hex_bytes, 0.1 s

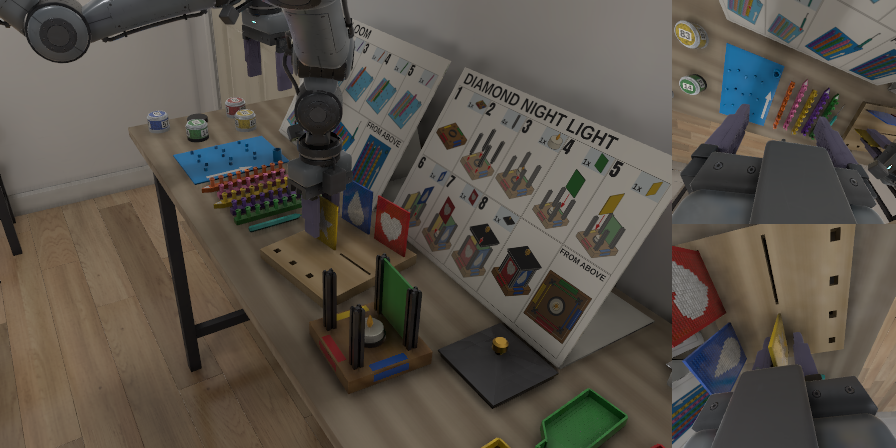R -25 541 854, 0 100 0, -77 0 -64, 27. L -130 389 1150, 0 100 0, 63 0 -77, 94. Base. Camera 592, 0 54 84, 100 0 0

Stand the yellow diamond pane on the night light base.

800800800800800800FF0800800800800800800000800800800
